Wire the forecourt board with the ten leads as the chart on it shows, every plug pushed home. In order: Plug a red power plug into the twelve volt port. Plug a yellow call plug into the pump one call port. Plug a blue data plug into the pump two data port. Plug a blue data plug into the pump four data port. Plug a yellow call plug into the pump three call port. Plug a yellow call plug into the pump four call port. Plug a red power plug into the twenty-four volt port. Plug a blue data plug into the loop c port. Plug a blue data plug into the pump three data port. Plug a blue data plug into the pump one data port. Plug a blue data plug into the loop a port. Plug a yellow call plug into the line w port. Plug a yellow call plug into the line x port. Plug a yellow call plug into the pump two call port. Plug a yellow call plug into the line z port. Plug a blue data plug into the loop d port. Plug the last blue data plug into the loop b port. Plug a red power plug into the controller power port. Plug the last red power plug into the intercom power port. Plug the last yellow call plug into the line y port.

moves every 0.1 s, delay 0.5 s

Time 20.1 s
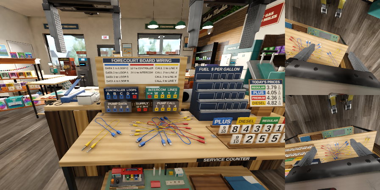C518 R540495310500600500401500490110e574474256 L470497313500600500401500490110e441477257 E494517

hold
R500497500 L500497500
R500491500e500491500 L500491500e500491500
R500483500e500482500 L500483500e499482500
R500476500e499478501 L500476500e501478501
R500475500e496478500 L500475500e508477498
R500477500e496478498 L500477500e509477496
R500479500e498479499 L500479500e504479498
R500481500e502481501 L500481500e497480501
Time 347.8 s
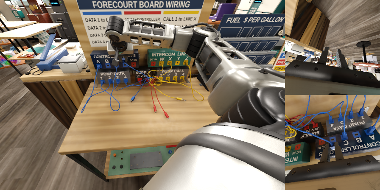C544 R474565386495578562400500492015e548529340 L370562256459576550423500436027e390535158 E460543

R500508501
R500514501
R500520502499501500500
R500522503
R499520505499500500500
R499514507
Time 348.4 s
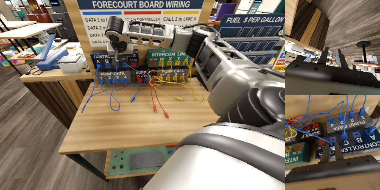C544 R474565386495578562400500492015e548529340 L370562256459576550423500436027e390535158 E460543

R499507508e498500501
R500503509e498498501
R499500510e497499500
R499500511e497500500
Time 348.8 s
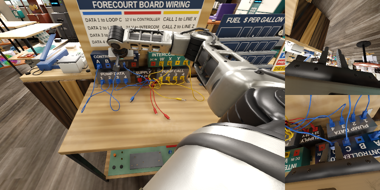C544 R474573387496579561400500493015e548532340 L370562256459576550423500436027e390535158 E460543

R499501513501500501500
R499501514502500501500
R499502515503501501500
R499502514
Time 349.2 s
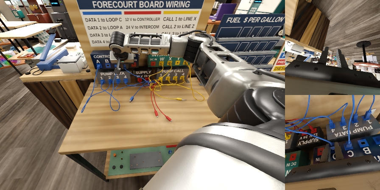C544 R474577391496579561400500493015e547533340 L370562256459576550423500436027e390535158 E460543

hold
R499502514
hold
hold
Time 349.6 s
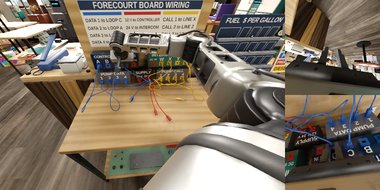C544 R474577394495580560400500492015e545533341 L370562256459576550423500436027e390535159 E460543

R500501512
R500501509502500501500
R500501507501500500500
R500500505
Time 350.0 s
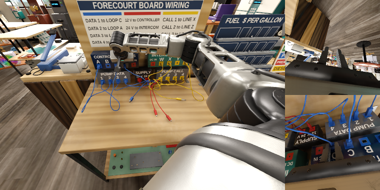C544 R473577395496579561400500493015e545534342 L370562256459576550423500436027e390535159 E460543

R500500504
hold
hold
R500500504500501501512
hold
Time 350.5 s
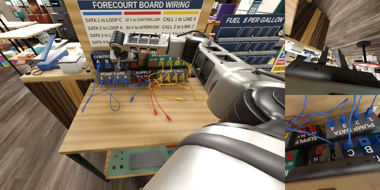C544 R474577394496579561400500493015e545534341 L370562256459576550423500436027e390535158 E460543

R500501503500500500500
hold
R500500499
R500500498
R500498497
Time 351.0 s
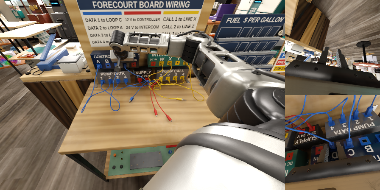C544 R474577394496579561400500493026e545533341 L370562256459576550423500436027e390535158 E460543

R501494494
R501490489500499500500
R501488483499496500500
R502489480497493500500
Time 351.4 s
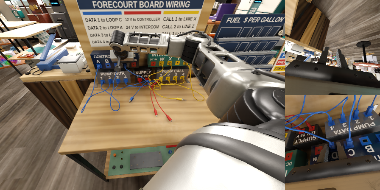C544 R474577394496579561400500493027e545534340 L370562256459576550423500436027e390535158 E460543

R502492479496489499500
R501496480494486499500
R501499481493484498500
R501500481493483498500e514496497
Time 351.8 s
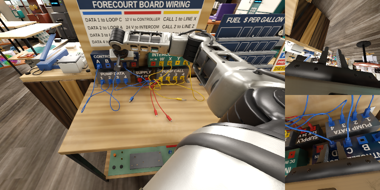C544 R474574391495579561400500492027e546533340 L370562256459576550423500436027e390535158 E460543

R501500481494483498500
R501500481494483497500
R501501481494483496500
R502501481494483496500
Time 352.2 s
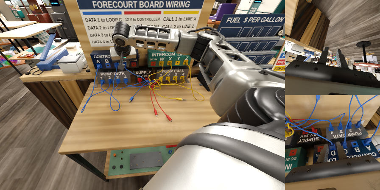C544 R475571382485584553403500474027e552531340 L370562256459576550423500436027e390535158 E460543

R502501480494483496500
R502500481495483496500
R502500481495483495500
R501501481495483495500
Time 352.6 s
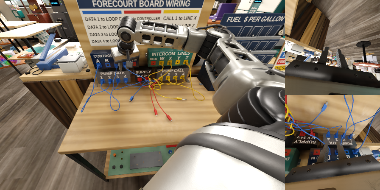C544 R475570373477589540413500450027e558530339 L370561256459576550423500436027e390535158 E460543

R501500481495483495500
R502500481496483494500
R502500481497483494500
R501501481497483494500e495494501
